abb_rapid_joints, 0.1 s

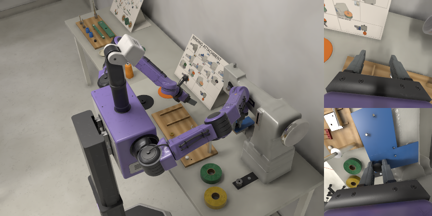R joints 104 5 54 61 98 81 -66, 597 -42 211, -1 0 -100, 100 -4 -1, 24. L joints 104 66 44 123 11 59 78, 514 291 153, 64 6 -76, 11 -99 1, 66. Torso joints 825. Base. Camera -204 -1096 1627, 26 67 -70, 91 -42 -6
T_ROB_R: MoveAbsJ [103.5,4.9,53.6,60.6,98.1,80.9,-65.5], vmax, fine, tool0;
T_ROB_R: g_MoveTo 24.1;
T_ROB_L: MoveAbsJ [103.6,66.2,44.0,122.6,10.8,59.0,78.0], vmax, fine, tool0;
T_ROB_L: g_MoveTo 65.7;
Set_torso [824.7];
Set_base [0.0,0.0,0.0];

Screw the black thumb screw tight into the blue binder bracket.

T_ROB_R: MoveAbsJ [103.4,4.8,53.7,60.3,97.8,81.1,-71.6], vmax, fine, tool0;
T_ROB_R: g_MoveTo 0.0;
